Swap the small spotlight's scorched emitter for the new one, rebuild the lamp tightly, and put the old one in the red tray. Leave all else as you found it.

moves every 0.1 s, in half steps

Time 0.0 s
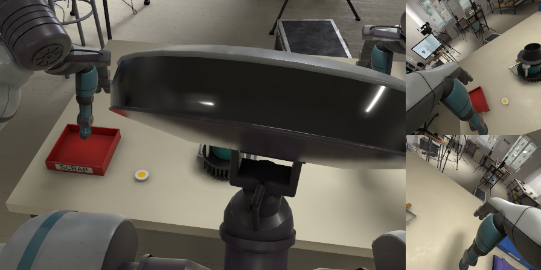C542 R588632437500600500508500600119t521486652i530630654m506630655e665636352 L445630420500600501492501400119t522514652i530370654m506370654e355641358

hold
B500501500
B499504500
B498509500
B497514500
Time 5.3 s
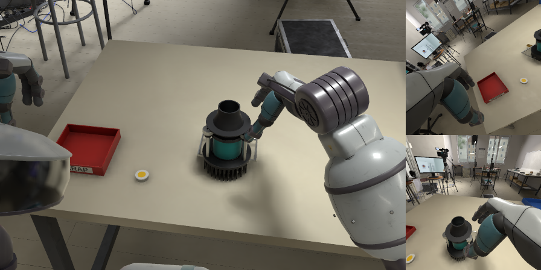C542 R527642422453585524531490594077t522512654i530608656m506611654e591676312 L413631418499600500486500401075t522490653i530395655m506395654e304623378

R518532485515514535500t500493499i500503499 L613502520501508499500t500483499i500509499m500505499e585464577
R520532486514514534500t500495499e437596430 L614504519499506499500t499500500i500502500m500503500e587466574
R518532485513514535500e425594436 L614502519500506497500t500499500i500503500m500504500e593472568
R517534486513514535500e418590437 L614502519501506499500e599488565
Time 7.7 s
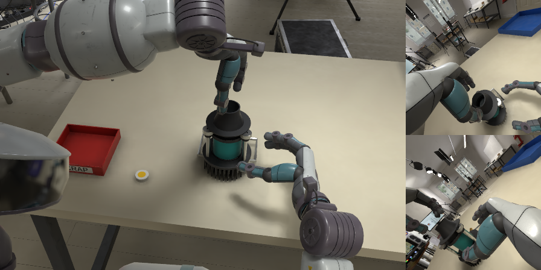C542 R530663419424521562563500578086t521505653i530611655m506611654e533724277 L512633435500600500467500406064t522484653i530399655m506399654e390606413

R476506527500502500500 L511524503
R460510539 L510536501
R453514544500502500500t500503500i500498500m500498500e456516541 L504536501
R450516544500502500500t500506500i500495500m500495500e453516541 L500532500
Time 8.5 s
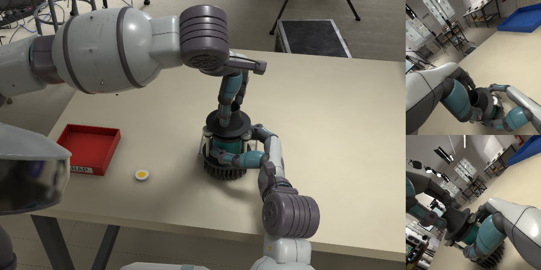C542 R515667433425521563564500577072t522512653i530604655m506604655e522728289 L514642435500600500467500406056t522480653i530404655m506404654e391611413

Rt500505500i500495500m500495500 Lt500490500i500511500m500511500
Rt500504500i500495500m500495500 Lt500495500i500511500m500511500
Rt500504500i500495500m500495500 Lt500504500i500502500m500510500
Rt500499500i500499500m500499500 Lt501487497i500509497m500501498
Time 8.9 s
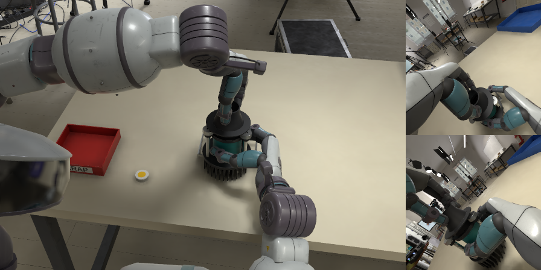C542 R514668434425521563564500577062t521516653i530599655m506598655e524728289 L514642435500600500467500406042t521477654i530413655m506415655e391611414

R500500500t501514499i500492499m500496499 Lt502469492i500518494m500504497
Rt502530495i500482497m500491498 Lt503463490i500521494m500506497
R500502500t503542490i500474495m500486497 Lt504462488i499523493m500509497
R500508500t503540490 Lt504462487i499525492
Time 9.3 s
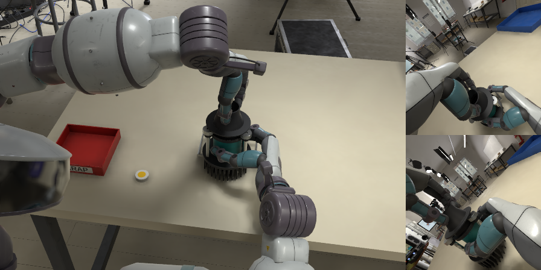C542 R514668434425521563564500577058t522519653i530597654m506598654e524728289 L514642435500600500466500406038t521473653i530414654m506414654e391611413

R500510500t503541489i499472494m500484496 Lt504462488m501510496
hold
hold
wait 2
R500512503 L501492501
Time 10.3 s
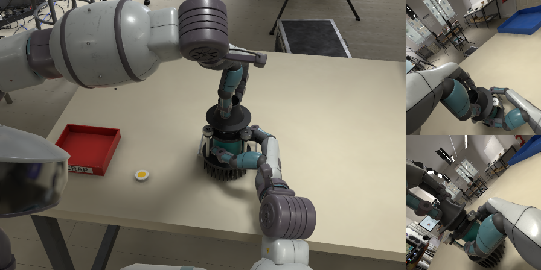C542 R514669433425521563564498577058t524519653i530597654m506598654e524728288 L514637435500600500467500406038t521473653i531414654m506414654e391608413

R500520503 L501474504
L501472504
R500520503 L501472501
L501482501
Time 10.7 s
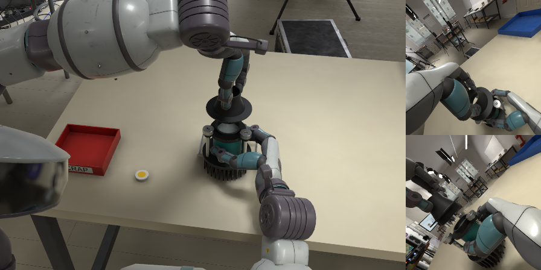C542 R514669433425520563564498577058t525519653i531597654m506598654e524728287 L514631435500600500467500406038t521473653i531414654m506414654e392605413

Lt505462488
hold
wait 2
L501502504
L504504507
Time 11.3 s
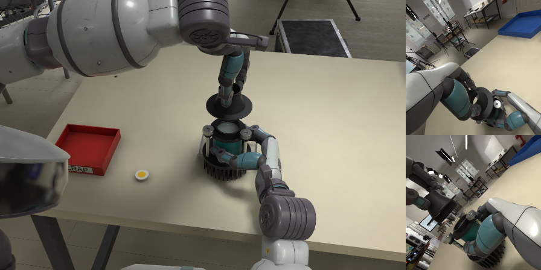C542 R514669433425520563564498577058t525519653i531597654m506598654e524728287 L514630434500600500466500406038t521473653i531414654m506414654e392605413

hold
hold
hold
L491496511
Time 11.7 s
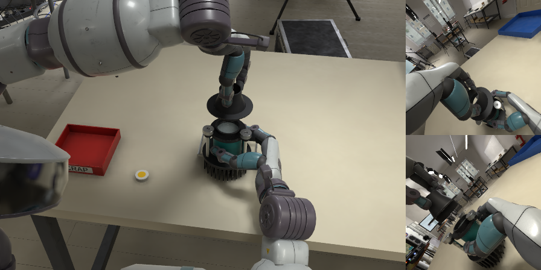C542 R514669433425520563564498577058t525519653i531597654m506598654e524728287 L514630435500600500466500406038t521473653i531414654m506414654e393605413

L480490523500498500500
L466494537e469492500
L457504545500496500500e460500500
L445518558500496500500e449512500
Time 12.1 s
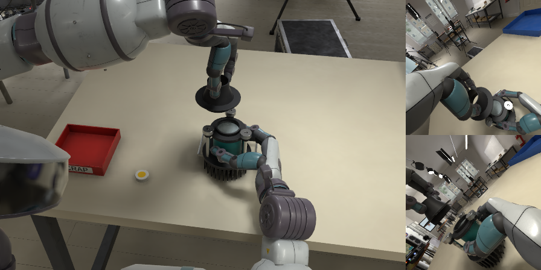C542 R514669433425520563564498577058t525519653i531597654m506598654e524728287 L507629442500600500468500405038t521473653i531414654m506414654e387604413

L437526565500496500500e442518498
R500520503 L430534572500494500500e434520495
L429536573500494500500t506462488
L426544573500494500500
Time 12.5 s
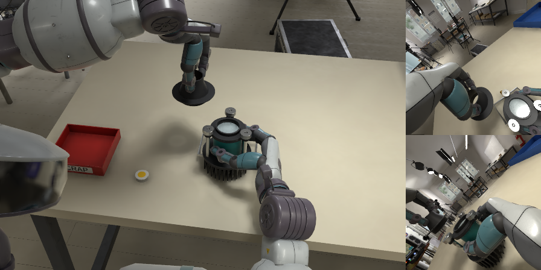C542 R514669433425520563564498577058t525519653i531597654m506598654e524727287 L492636456500600500472500404038t522472653i531414654m506414654e375608413

L429548573500494500500
L429550573500494500500t504465489i498524493m501509497
L432554570500496500500t503472492i498520494m500507498e448526490
L432560568500496500500t503474493i499518495m500506498e449526488
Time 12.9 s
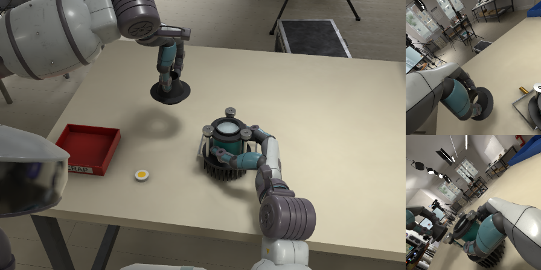C542 R514669433425520563564498577058t525519653i531597654m507598654e524727287 L478646470500600500475500403038t523473653i529413655m505414654e364615411

L435564565500494500500e458530489
L442566558500494500500t502474493m501506498e463532489
L450566552500494500500
L463566539500496500500t501473493i499520494m501507498
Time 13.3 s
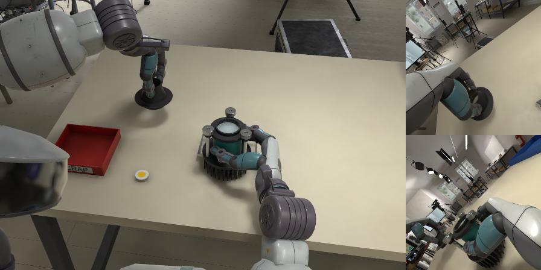C542 R514669433425520563564498577058t525519653i531597654m506598654e524728287 L466659481500600500479500402038t524472653i530413655m506414654e356621409

L473562530500496500500t501475493m501506498
L484554518i499519495
L493544510t501481496i499515497m501505499
L500530506t500493499i500505499m500502500
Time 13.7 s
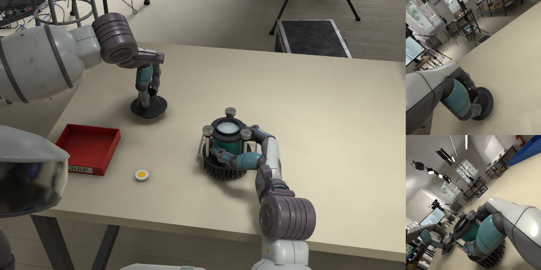C542 R514669433425520563564498577058t525519653i531597654m506598654e524728287 L463669484500600500480500402039t523473653i530413655m506414654e354627407

L503520503t500501500i500500499m499500500e500502500
L503510503i500499500m500499500
hold
Lt500500499i500499500m500498500
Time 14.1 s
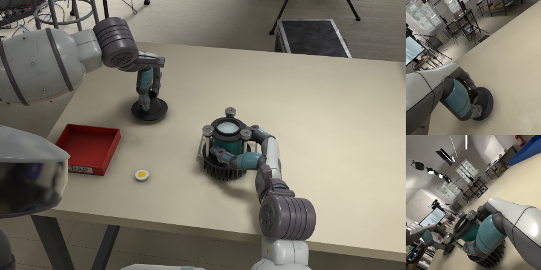C542 R514669433425520563564498577058t525519653i531597654m506598654e524728287 L463670484500600500480500402043t523475653i530411655m506413654e354627407

L500502503t500502500i500498500m500497500
L500494503t500506500i500493500m500492500
L501482501t499509501i500491500m500490500
L501472501t499507500m500492500
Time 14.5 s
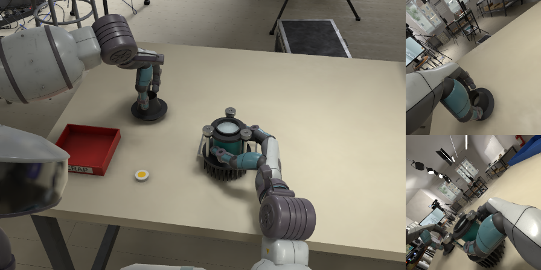C542 R514669433425520563564498577058t525519653i531597654m506598654e524728287 L463667484500600500480500402058t523482653i530403655m506403654e354627407

L503468503t499503500
L503480503
L503494503
hold
hold
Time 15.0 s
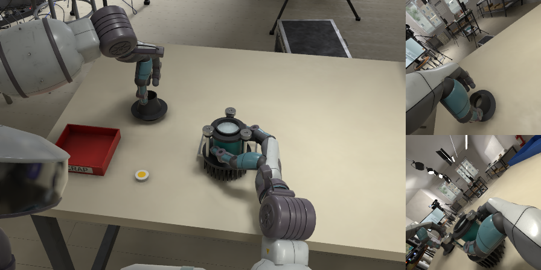C542 R514669433425520563564498577058t525519653i531597654m506598654e524728287 L463664484500600500480500402062t522483653i530401655m506401654e354625408

hold
Lt499503501i499495501m500505498
Lt499512502i496485502m501521487
Lt500522501i494478500m502537466
Lt500525498i493479497m502536450
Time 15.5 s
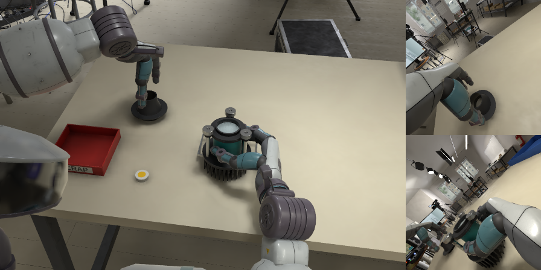C542 R514669433425520563564498577058t525519653i531597654m506598654e524728287 L463664484500600500480500402073t521501655i525381656m506434628e354625408

Lt500517497i495485497m503518459
Lm501506476
Lt500503499m500502490
hold
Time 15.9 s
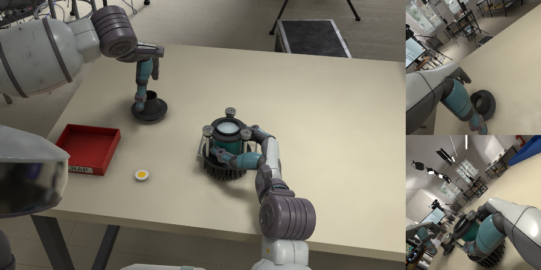C542 R514669433425520563564498577058t525519653i531597654m506598654e524728287 L463664484500600500480500402083t521513652i521373654m508446594e354625408

L500500503t500499501i500502501
L501488501500498500500t500495501i500505501
L504472499t500492502i500508501
L516462485500498500500t500489501i500509500e508474506
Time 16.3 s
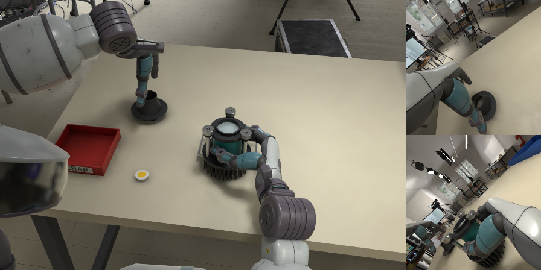C542 R514669433425520563564498577058t525519653i531597654m506598654e524728287 L464660483501600500481500402074t521508653i522381655m508446593e354624408

L527460468499498501500t500489501i500510500
L541462451499496501500i500510500
L550464439499494501500i500510500
L557468427500494500500t500498498i500510500
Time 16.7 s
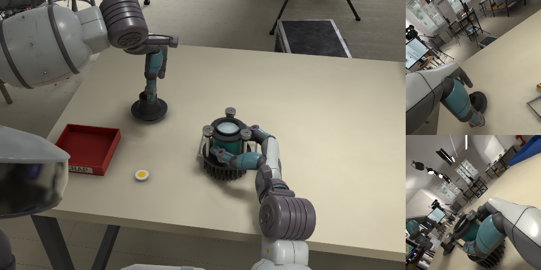C542 R514669433425520563564498577058t525519653i531597654m506598654e524728287 L472651472500600500484500401057t521498654i522394655m508446593e358619409

L563474421500494500500t500495499i500510500e538480510
L565478418499494501500t500492500i500511500
L565480418499494501500t500490500i500511500
L565484415499494501500t500490500i501511500
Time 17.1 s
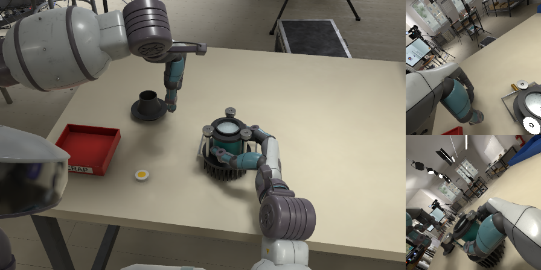C542 R514669433425520563564498577058t525519653i531597654m506597654e524728287 L484647455501600501489501401040t521488654i522408655m508446593e367616412

L564488417499494501500t500491500i501506500e561486510
L561490422499494501500t500490500i501506500e562484509
L555494431499494501500t500490500i500503500e559484506
L548498441499494501500t500489500e549472504
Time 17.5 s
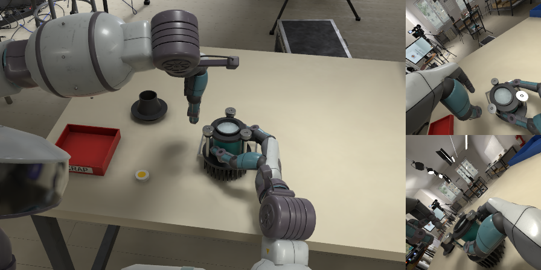C542 R514669433425520563564498577058t525519653i531597654m506597654e524728287 L496644439500600501493501400025t521476654i523415655m508446593e379613413

L540502452t500497499i500505499e538454502
L531506463499498501500t501486497i502516496m500500497e525448500
L521506476t500498500i500499500m500499500e516452499
L510508487t500497500i500499500e507470499
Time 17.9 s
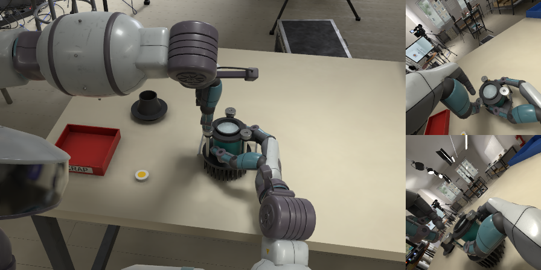C542 R514669433425520563564498577058t525519653i531597654m507598654e524728287 L501645431500600501495501400014t522467653i523421654m508446592e385604413

R500522503 L504504499t500503501i499491502e501486499
Li499496501
R500520503
hold
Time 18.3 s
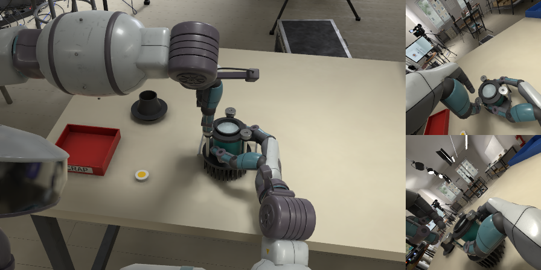C542 R514669433425520563564498577058t525519653i531597654m507598654e524727287 L502645431500600500494500400018t522469653i523416655m508445593e385602413

hold
hold
L503516500
L504530501t499498500i500503500
L504536501t500494500i501506500
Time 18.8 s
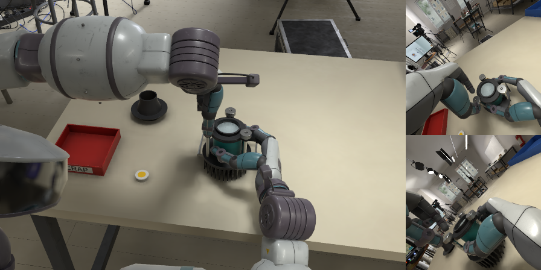C542 R514669433425520563564498577058t525519653i531597654m507597654e524727287 L502648431500600500494500400016t521468653i523417655m508445593e386604413

L503530503t500491500i501506500
L501520501t500494500i501506500
L500510503500498500500t500501500i501506500
Lt500496499i501505499
